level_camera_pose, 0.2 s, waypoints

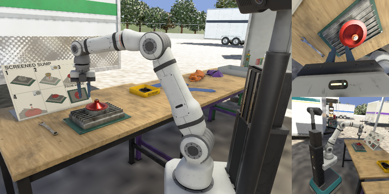R -290 315 933, 1 100 0, 97 -1 23, 30. Base. Camera 461, 1 32 95, 100 -3 0
R427579483501600500597499523030 B500500500

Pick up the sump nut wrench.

R425580481501600500586499551030
